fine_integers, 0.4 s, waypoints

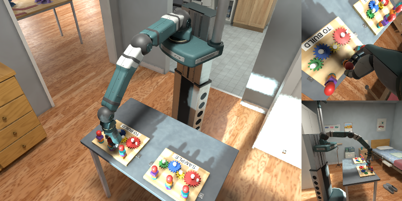R 643 154 101, 23 -56 -80, -31 74 -60, 25, tips 14 26 124, 21 67 125, 4 65 125. Base. Camera 852 863 1020, -42 -61 -67, -82 57 -2
64343,15431,10059,-5622,28171,-9439,2546,1435,2555,12423,2121,6677,12536,369,6524,12467,0,0,0

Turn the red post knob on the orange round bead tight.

64704,15321,10050,7583,30349,-10195,1033,1708,3382,12308,2065,6081,12439,379,6384,12468,-17,0,3
